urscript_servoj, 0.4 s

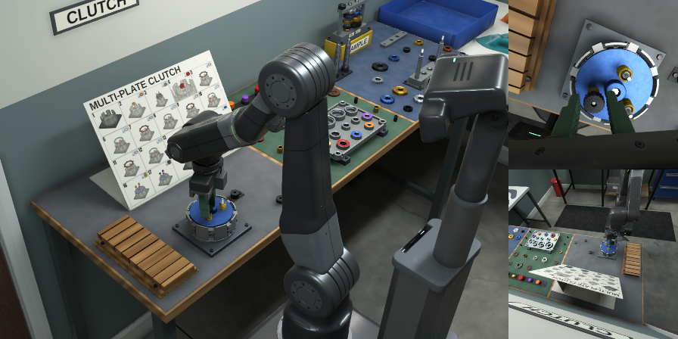R joints -7 19 107 0 54 -21, 423 -23 962, 0 0 -100, 46 -89 0, 31. Torso joints 434. Base. Camera -395 713 1945, 53 -58 -62, -73 -69 2
servoj([-0.1177, 0.3347, 1.8618, -0.0013, 0.9432, -0.3597])
rq_move(183)
set_torso([0.434])
set_base([0.000, 0.000, 0.0000])

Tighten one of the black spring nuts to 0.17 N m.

servoj([-0.1147, 0.3369, 1.8593, 0.0000, 0.9449, -1.3218])
set_base([0.000, 0.000, -0.0001])
